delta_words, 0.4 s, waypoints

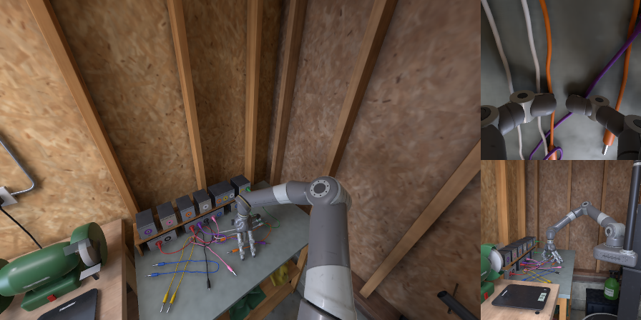R 4 842 586, -7 100 0, 28 2 -96, 10, tips 0 -17 156, 30 124 157, 0 16 159, -30 125 157. Base. Camera 846, 0 49 87, 100 0 0

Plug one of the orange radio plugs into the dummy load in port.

R down 3 near 1 tipnear 1 close 7t500503502i500500500m500497501r500500499 B500500500
